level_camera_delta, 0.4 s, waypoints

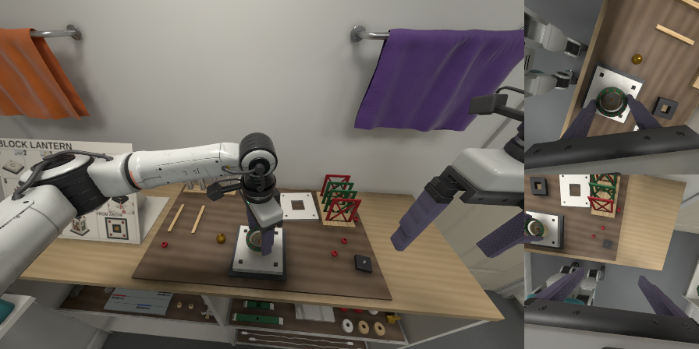R 294 278 156, 0 100 0, 100 0 -8, 128. L -7 437 265, 0 100 0, -44 0 90, 72. Base. Head 4 40. Camera 1375, 0 64 77, 100 0 0

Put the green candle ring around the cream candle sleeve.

R500500500 L501509499500500500495 B500500500 E500500
